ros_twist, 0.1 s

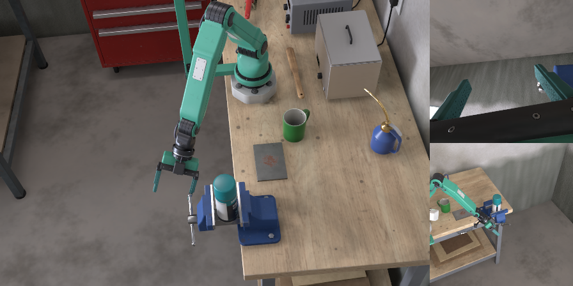R 484 -302 80, 55 -34 -77, 20 94 -28, 100. Camera 1437 -114 1564, -61 -2 -80, 6 100 -7

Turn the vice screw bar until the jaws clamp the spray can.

twist: {linear: {x: 0.136, y: 0.007, z: 0.101}, angular: {x: 0.19, y: 0.24, z: 0.10}}
gripper: {position: 0.100}
